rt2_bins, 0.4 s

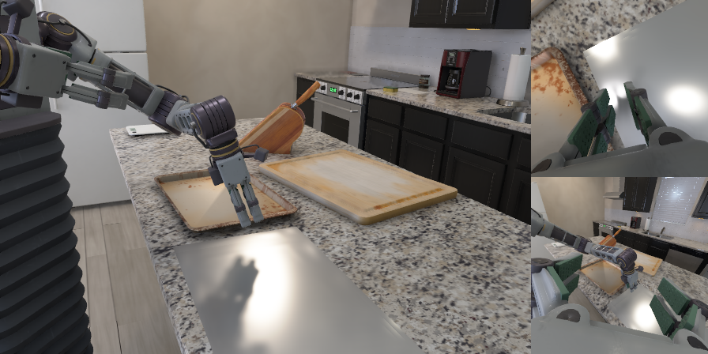R 503 -89 393, 4 97 -24, 98 -9 -20, 112. L 612 217 74, 27 17 -95, 58 -82 2, 27. Camera 986 -602 476, -36 87 -33, 92 38 1

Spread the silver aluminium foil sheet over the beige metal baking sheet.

0 128 127 128 128 128 128 0 134 117 114 132 128 151 193
